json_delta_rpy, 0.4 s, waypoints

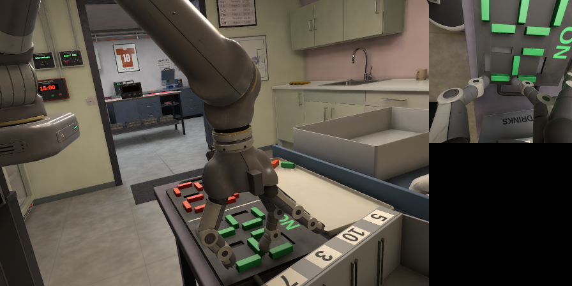R 509 -373 51, 3 1 -100, 99 16 3, 45, tips 0 -35 176, 30 125 157, 0 33 178, -30 122 159. Camera 398 -765 337, 19 95 -24, 97 -22 -11

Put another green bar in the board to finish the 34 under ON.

{"arm": {"position": {"x": 0.4, "y": -0.4, "z": 50.4}, "rotation": {"roll": -0.2, "pitch": 0.3, "yaw": 0.0}, "grip": 0.46, "thumb": {"thumb_x": 0.0, "thumb_y": -12.2, "thumb_z": 0.0}, "index": {"index_x": 0.0, "index_y": 0.1, "index_z": -0.1}, "middle": {"middle_x": 0.0, "middle_y": 12.7, "middle_z": 0.0}, "ring": {"ring_x": 0.0, "ring_y": 2.6, "ring_z": -2.5}}}
